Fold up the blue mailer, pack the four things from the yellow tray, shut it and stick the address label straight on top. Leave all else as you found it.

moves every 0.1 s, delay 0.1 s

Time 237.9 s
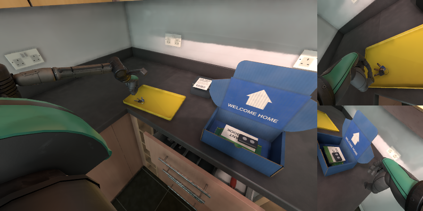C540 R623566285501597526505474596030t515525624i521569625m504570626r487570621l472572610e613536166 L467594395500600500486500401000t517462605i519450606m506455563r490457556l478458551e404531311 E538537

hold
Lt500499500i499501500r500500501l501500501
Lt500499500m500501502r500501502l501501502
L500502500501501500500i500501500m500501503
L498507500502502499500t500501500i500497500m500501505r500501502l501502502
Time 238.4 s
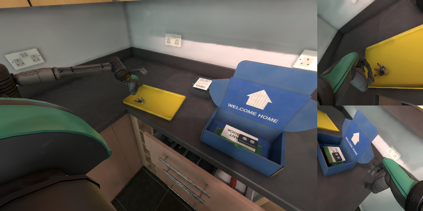C540 R623566285501597526505474596030t515525624i521569625m504570626r487570621l472572610e613536166 L467594395500600500485500401000t518461606i519450607m506456564r490457557l479459552e404531311 E538537

L496515500504504499500t500505500i499491500r500502506l501502506
L494524500506507499500t500506501i498490501m500500507r500501504
L494527500507508498500t500505501
L495523500507507498500m500500505r500500502l500500502
L497515499505504499500t500501500i500499500
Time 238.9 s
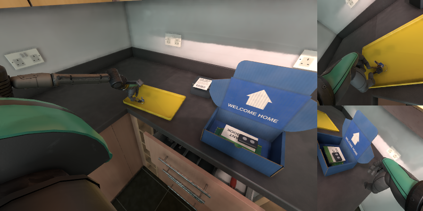C540 R623566285501597526505474596030t515525624i521569625m504570626r487570621l472572610e613536166 L465604396502600509476509403005t517467607i518439608m507456572r490459562l479461558e403530310 E538537

L499507499502502499500r500500502
Lr500500502l500500501
hold
Lr500501501
L500500500
L499502500
